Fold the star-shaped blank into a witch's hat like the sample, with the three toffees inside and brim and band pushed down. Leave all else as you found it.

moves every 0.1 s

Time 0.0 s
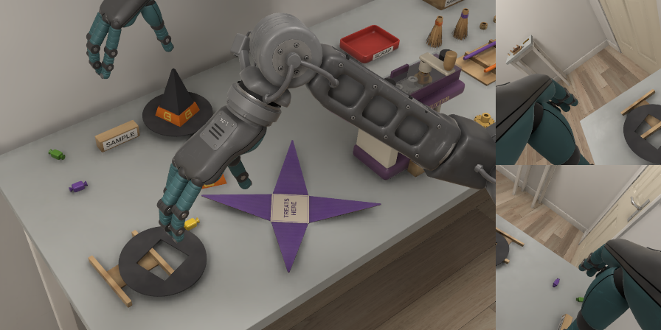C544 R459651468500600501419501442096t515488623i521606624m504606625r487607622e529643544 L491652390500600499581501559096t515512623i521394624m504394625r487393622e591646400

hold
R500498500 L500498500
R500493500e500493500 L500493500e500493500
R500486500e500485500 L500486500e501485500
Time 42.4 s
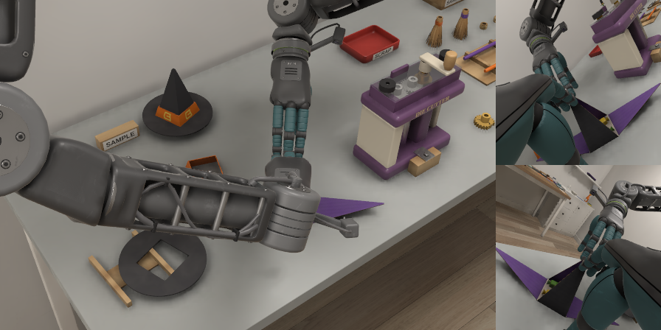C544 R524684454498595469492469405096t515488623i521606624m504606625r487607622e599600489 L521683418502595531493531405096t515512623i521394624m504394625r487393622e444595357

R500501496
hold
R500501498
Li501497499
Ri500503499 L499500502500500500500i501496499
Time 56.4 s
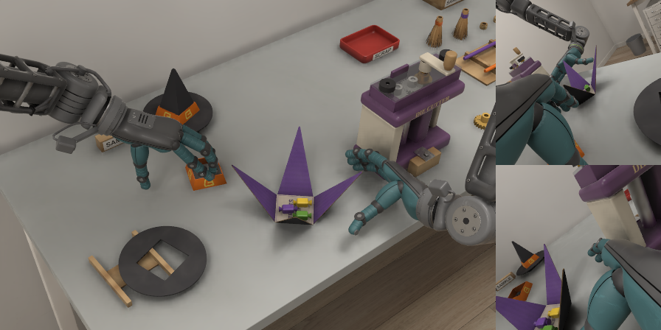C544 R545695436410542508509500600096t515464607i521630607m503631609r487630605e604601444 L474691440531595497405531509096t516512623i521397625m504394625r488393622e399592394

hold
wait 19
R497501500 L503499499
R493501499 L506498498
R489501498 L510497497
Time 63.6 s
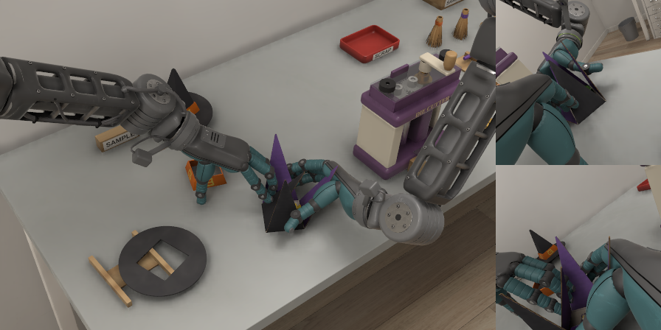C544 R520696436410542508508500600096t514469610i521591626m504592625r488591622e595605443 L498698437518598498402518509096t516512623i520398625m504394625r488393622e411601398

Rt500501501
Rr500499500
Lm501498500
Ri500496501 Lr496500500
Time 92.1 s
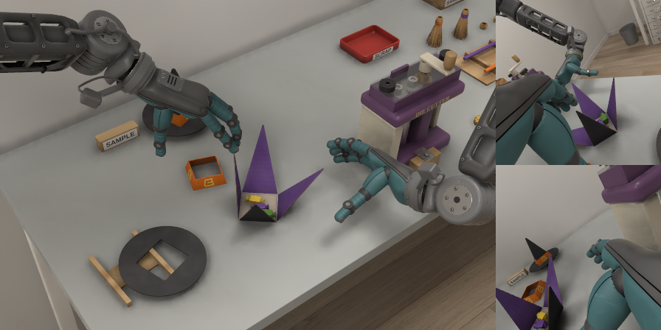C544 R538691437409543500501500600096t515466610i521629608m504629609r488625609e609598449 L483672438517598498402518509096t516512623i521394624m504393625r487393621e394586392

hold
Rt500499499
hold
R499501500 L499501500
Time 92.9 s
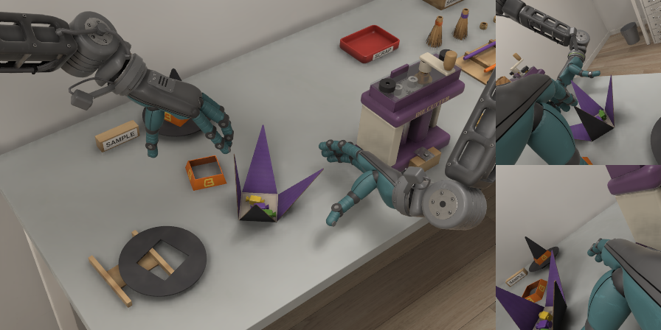C544 R533693438409542503503500600096t515464606i521630607m504630608r487631605e606601448 L479672438518598498402518508096t516512623i521394624m504393625r487393621e393585391

R478510502500502500500 L489510499
R479509503500502500500 L494518499500499500500
R481508502500502500500 L500525499
R484506502500502500500 L503529499
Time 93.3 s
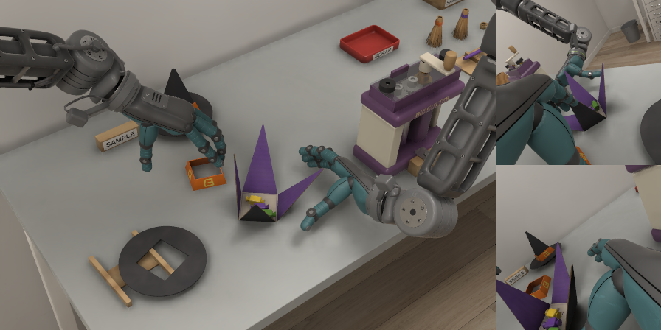C544 R525697439409542505506500600096t515464606i521630607m504630608r487631605e598604445 L477681438518598499402518507096t516512623i521394624m504393625r487393621e394586391

R486504501 L504530500
R489502501 L505528500e511513509
R491501501 L506524500
R491501501 L506521500
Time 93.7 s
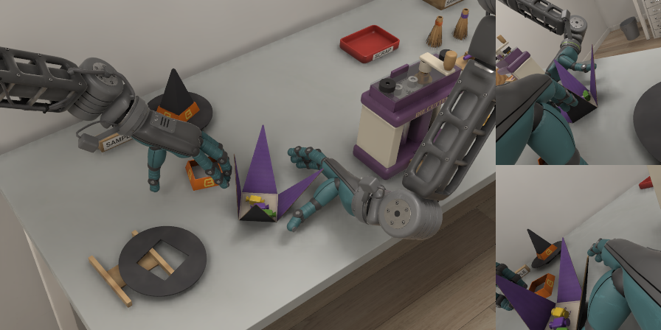C544 R520698439410542506507500600096t515464606i521630607m504630608r487631605e594606444 L479691438518598499402518507096t516512623i521394624m504393625r487393621e399592394

R490500500 L507517499
R490500500 L505512499
R490500501 L503506500
R491500501 L501502500
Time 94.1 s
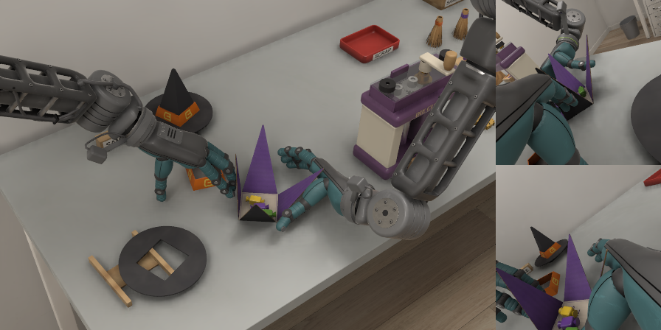C544 R516698440410542506507500600096t515464606i521630607m504630608r487631605e592606444 L481697438518598499402518507096t516512623i521394624m504393625r487393621e403595395

R493500500 L501500500
R495500500
R497500500
hold
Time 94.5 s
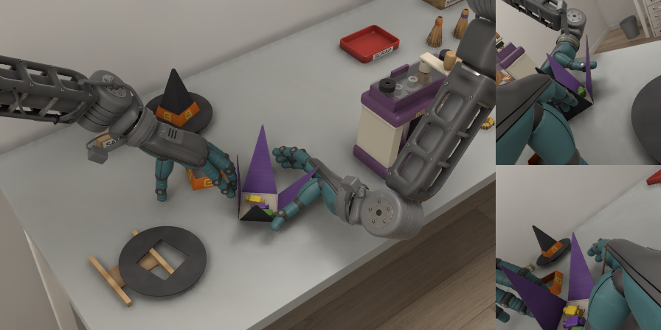C544 R514698440410542506507500600096t515464606i521630607m504630608r487631605e591607444 L481697438518598499402518507096t516512623i521394624m504393625r487393621e403595395

hold
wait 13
R499500500
R497500500
R495500501 L501500500
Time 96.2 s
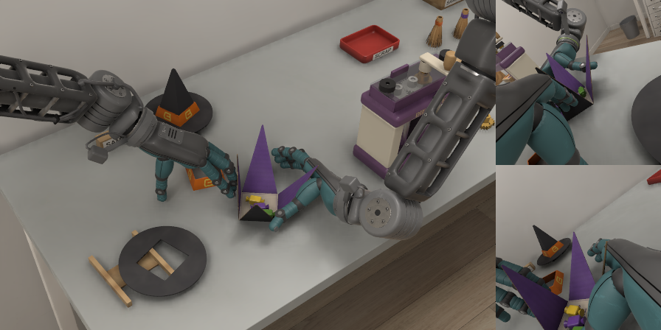C544 R513698439410542506507500600096t515464606i521630607m504630608r487631605e591607444 L481697438518598499402518507096t516512623i521394624m504393625r487393621e403595395

R494500501 L501501500
R493500501
R493500500
R494500500 L501500500
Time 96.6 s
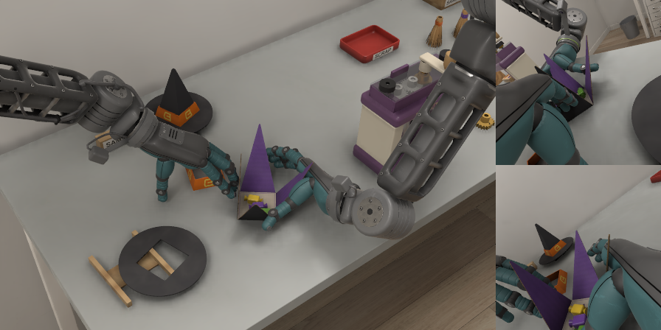C544 R510698440410542506507500600096t515464606i521630607m504630608r487631605e590607443 L482697438518598499402518507096t516512623i521394624m504393625r487393621e403595395

R496500500
hold
hold
hold
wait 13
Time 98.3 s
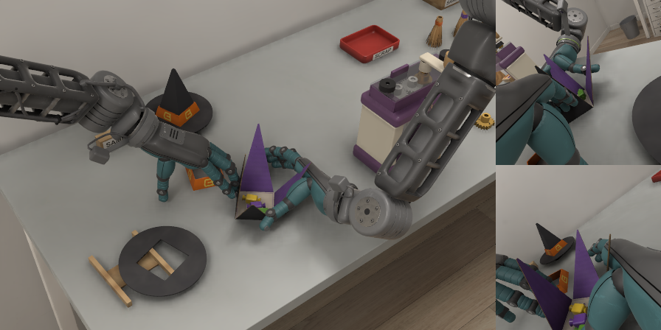C544 R510698440410542506507500600096t515464606i521630607m504630608r487631605e589607443 L482697438518598499402518507096t516512623i521394624m504393625r487393621e403596395

Rt500505504i500490507m500493506r500492507
Rt500512510i500485511m500488510r500487510
Ri500486510m500488509r500487510
Rt500509506i500488508m500488508r500487509 L500501500
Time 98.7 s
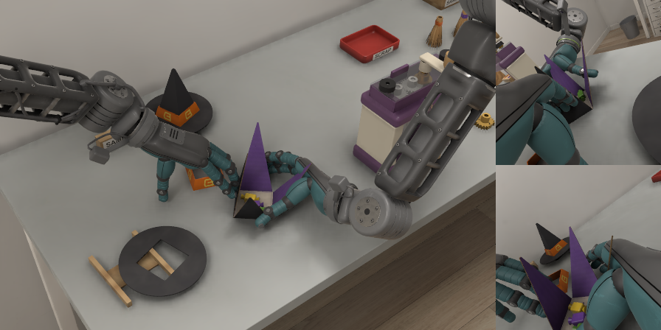C544 R510698440410542506507500600096t515474615i521616618m504618618r488618615e589607443 L482697438518598499402518507096t516512623i521394624m504393625r487393621e403596395

Rt500506503i500488507m500488507r500487508
Rt500505502i500489506m500489506r500487505
Rt500504503i500488504m500489504r500486502
Rt500505503i500489502m500489502r500488501
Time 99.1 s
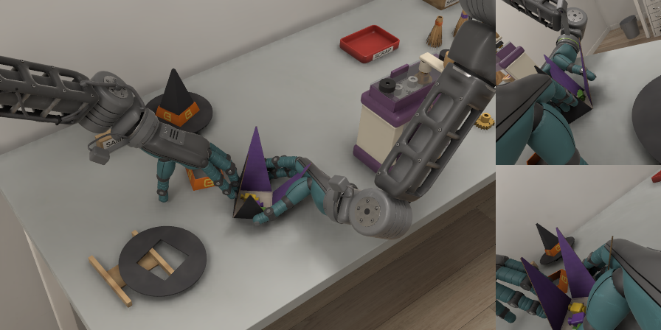C544 R510698440410542506507500600096t515481619i521601625m504604625r488601621e589607443 L482697438518598499402518507096t516512623i521394624m504393625r487393621e403596396

R500500500t500507504m500488500r499494500
Rt500510504i500496500m500495500r499494500
Rt500512504i500497500m500495500
Rt500511502
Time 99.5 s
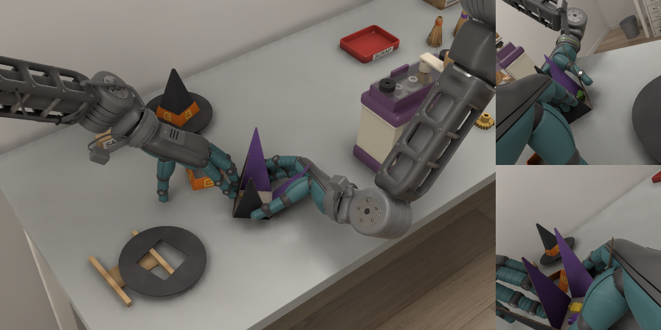C544 R510698440410542506507500600087t515492624i521594626m504595625r488595621e589607443 L482697438518598499402518507096t516512623i521394624m504393625r487393621e403596396

Rt500508501m500498500
Rt500505500i500499500
Rt500501500m500499500
Rt500505501i500496500m500498500
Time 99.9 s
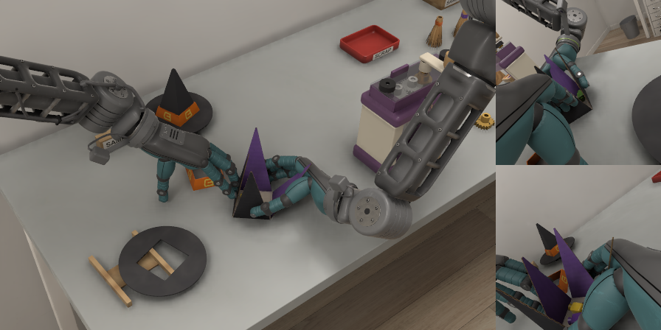C544 R510698440410542506507500600080t515498624i521593625m504593625r488595621e589607443 L482697438518598499402518507096t516512623i521394624m504393625r487393621e403596396

Rt500510501i500494500m500497500
Rt501511501i500494501m500497500
Ri500495500m500496500r500491500
Rt500503500i500500501m499500500r500499500 L501500500
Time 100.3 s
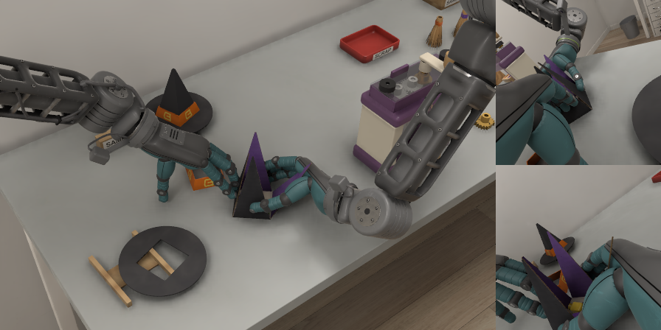C544 R510698440410542506507500600064t515509626i521586626m504589625r488590621e589607443 L482697438518598499402518507096t516512623i521394624m504393625r487393621e403596396

Rt500499499i500502500m500502500 L502501500
R499500500t500497499i500504500 L502502501
R499500500t500496499m500502500
R499500500t500496500i500502499 L501501501
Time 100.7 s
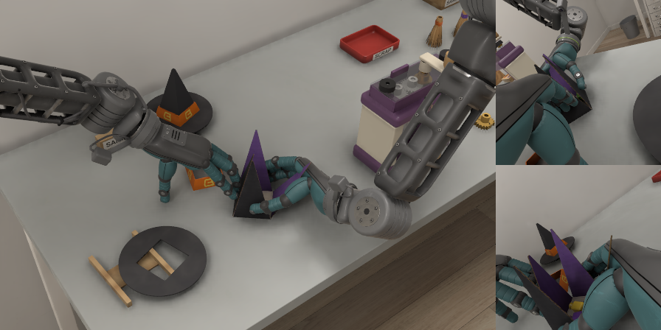C544 R509698440410542506507500600070t515505625i521590626m504592625r488593621e589607443 L483698438518598499402518507096t516512623i521394624m504393625r487393621e404596396

Rt500497500m500501500
R499500500i500502500
Rt500499500 L501500500
R499499499t500499500
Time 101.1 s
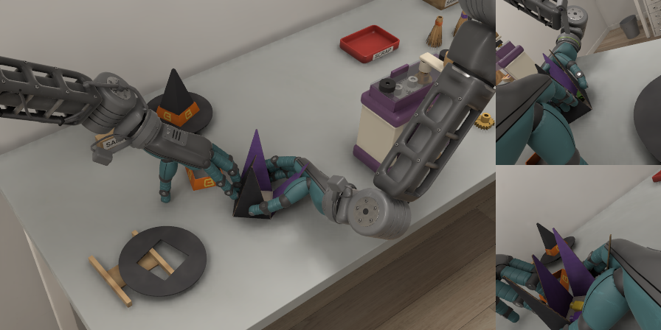C544 R509698440410542506507500600075t515503625i521593626m504592625r488594621e589607443 L483698438518598499402518507096t516512623i521394624m504393625r487393621e404596396

Rt500499500
R499499499t500499500m500501500
hold
R499499499 L500501500
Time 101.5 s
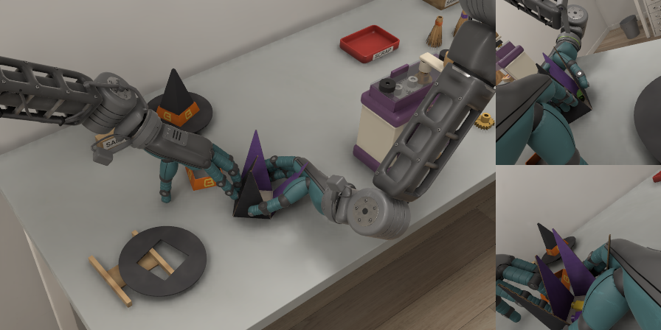C544 R509698439410542506507500600076t515502625i521593626m504593625r488594621e589607443 L483698438518598499402518507096t516512623i521394624m504393625r487393621e404596396

R499498499
R498498499 L501500500
R498499500
R497499499
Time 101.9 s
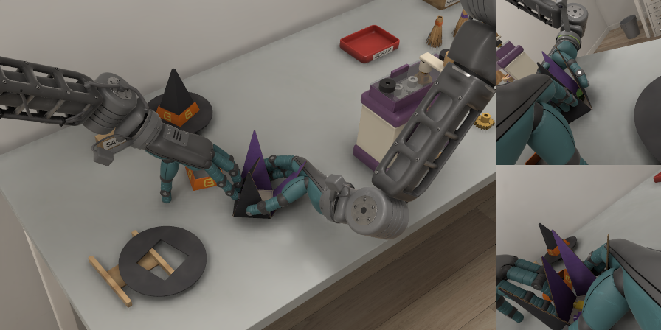C544 R508697439410542506507500600076t515502625i521593626m504593625r488594621e589607443 L483698438518598499402518507096t516512623i521394624m504393625r487393621e404597396

hold
R498499499 L500501501
R498499500
hold
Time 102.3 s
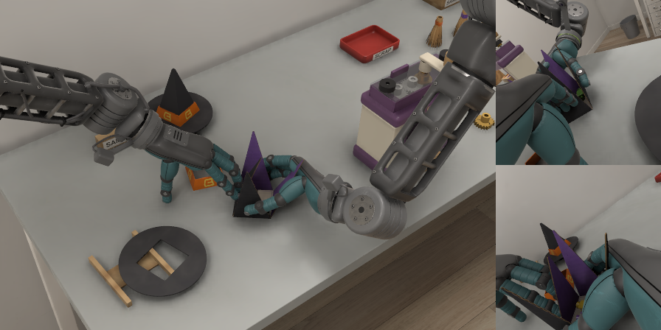C544 R507696439410542506507500600076t515502625i521593626m504593625r488594621e589607443 L483698438518598499402518507096t516512623i521394624m504393625r487393621e404597396

R498500500 L500500500
hold
hold
hold
hold
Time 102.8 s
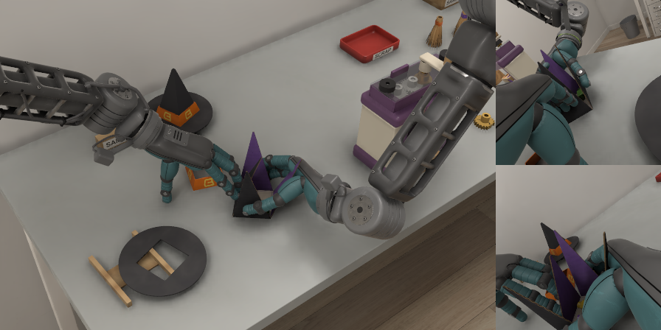C544 R507696439410542506507500600076t515502625i521593626m504593625r488594621e589607443 L483698438518598499402518507096t516512623i521395624m504393625r487393621e404597396

hold
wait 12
L499501500500500502500
R500499500500501500500t500498500i500501500m500501500r499501500 L498502500500501503500
R499499500t500497500i500502500m500502500r499502500 L498503500501501505500
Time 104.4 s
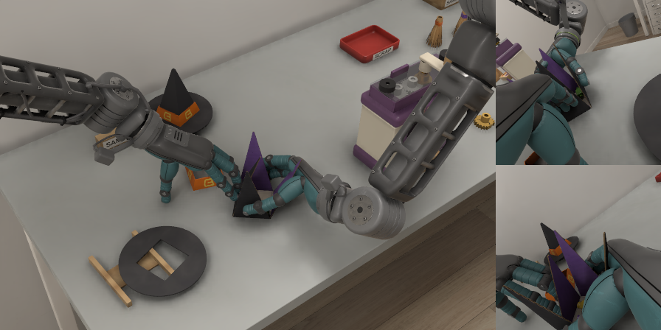C544 R507696439410542506507500600077t515501625i521593626m504593625r488594621e589607442 L483699438515599499401515507096t516512623i521394624m504393625r487393621e404597397

R498500499500501500500i500502500 L497503500501501506500
R497500499 L497503500501501506500
R496499500500499500500 L496503501500501506500
R494499500500497500500 L498502500500501504500
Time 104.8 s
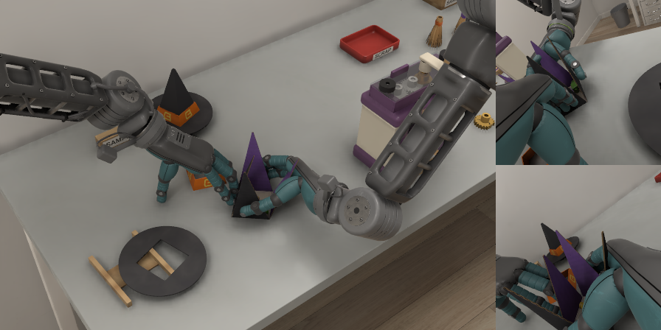C544 R505696439410542507507500600081t515499625i521595626m504595625r487595621e588607442 L481700438507600499401507509096t516512623i521394624m504393625r487393621e404597397

R493500500500495500500 L500501500
R491500499500493500500
R492500499500491500500e502502514
R493500499500490500500
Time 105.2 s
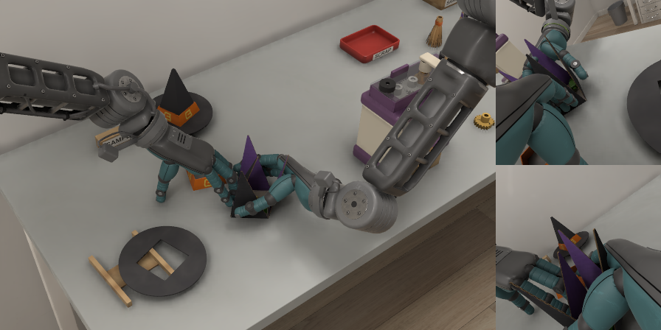C544 R502696438409542498498500600081t515499625i521595626m504595625r487595621e589608446 L481700438505600500401505509096t516512623i521394624m504394625r487393621e404597398

R493500499500489500500
R494500498500489500500
R495500499500489500500
R496500499500491500500
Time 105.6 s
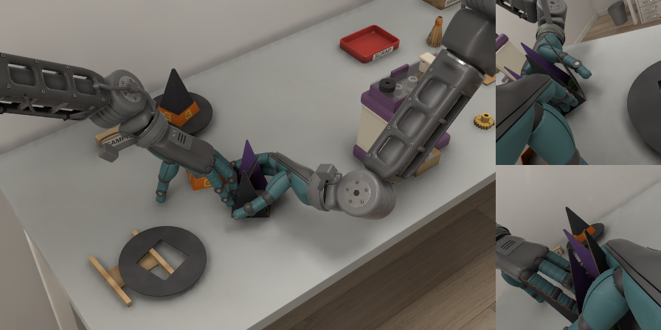C544 R500696437411542485484500599081t515499625i521595626m504595625r487595621e590608452 L481700438505600500401505509096t516512623i521394624m504394625r487393621e404597398

R498500500500494500500
R499500499500497500500
hold
hold
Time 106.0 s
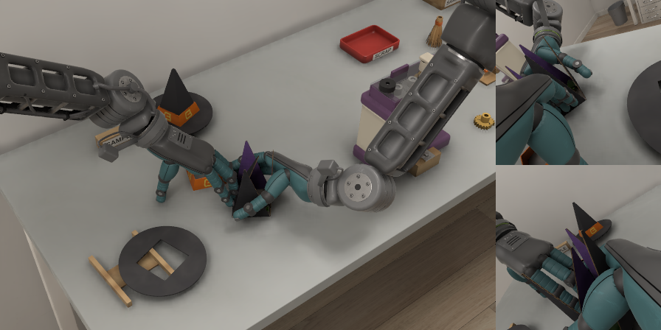C544 R499696437412542478476500597081t515499625i521595626m504595625r487595621e591608454 L481700438505600500401505509096t516512623i521394624m504394625r487393621e404597398

hold
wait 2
L501500500
hold
hold
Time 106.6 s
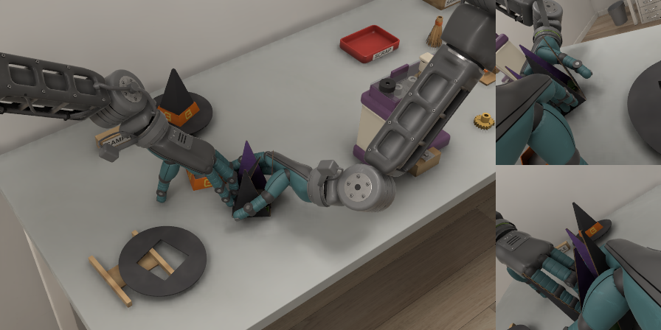C544 R499696437412542479476500597081t515499625i521595626m504595625r487595621e591608454 L481700438505600500401505509096t516512623i521394624m504394625r487393621e404597398

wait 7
Lm501499499
Rt500511500i500490500m500488500r500487500 L500498500
L501493500500500498500
R499500500t500510500i500490500m500488500r500498500 L502487500500500496500
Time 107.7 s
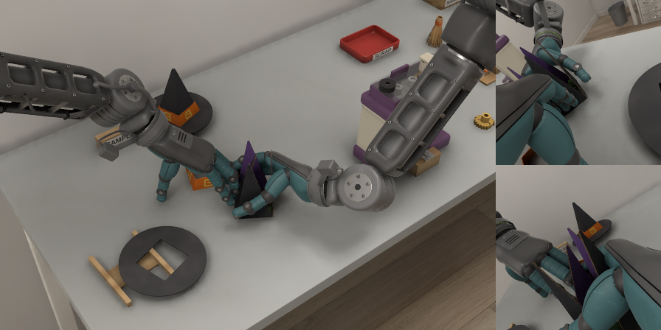C544 R499696437412542479476500597065t515506625i521588626m504586625r487586621e591608454 L481699438506600499401506509096t516512623i521394624m505393625r488393621e404596397

R499500499500499500500t500494500i500490500m500488500r500506500 L503480501500500495500m499500501
Rt500492500i500490500m500488500 L504477501499500494500
R500501500i500489500m500488500 L504477502499500493500
Ri500487500m500488500 L505479503500500494500m500501500
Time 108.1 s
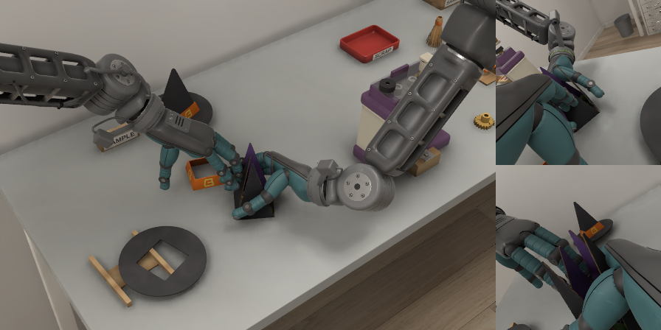C544 R499696437412542478475500597058t515502625i521576626m504572625r487592621e591608454 L484690439515599499402515509096t516512623i521394624m504393626r488393621e401594396

Ri500487500m500495500 L505480501
R500500500500499500500t500499500i500493500m500495500 L505485500
Rt500501500i500498499m500499499r501499500 L503492500
Rt500506500i500499498m500498499 L502497501
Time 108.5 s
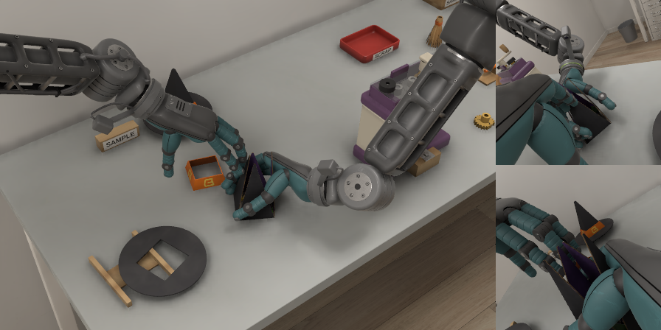C544 R499697437412542477475500597049t515501625i521565626m504565625r487592621e591608455 L485684439517599499402517509096t516512623i521394624m504394625r487393621e399592395

Rt500511501i500496499m500498499r500498500 L502498500
R500501500t500511500i499496499m500497499r500498500
Rt501509500i499495499m500496499r500498500 L501500500
Rt501507499i500495499m500495499r500498500 L501500500
